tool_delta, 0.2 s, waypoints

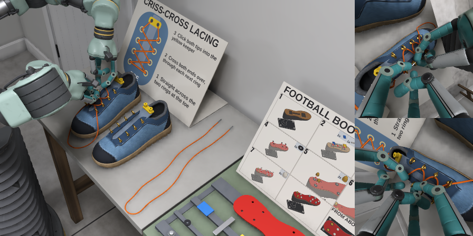R -260 898 1047, 45 70 56, -49 72 -50, 8, tips 0 24 111, 6 3 144, -5 4 144. L -247 880 1068, -15 93 -34, -63 -36 -69, 21, tips 0 -28 102, 12 -7 146, -12 -7 147. Base. Camera 1000, 0 70 72, 100 0 0

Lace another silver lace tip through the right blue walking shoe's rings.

R500500500500500500505t500500500i483498490m515496491 L500501514499500501499t500500498i501500500m500500500 B500500500
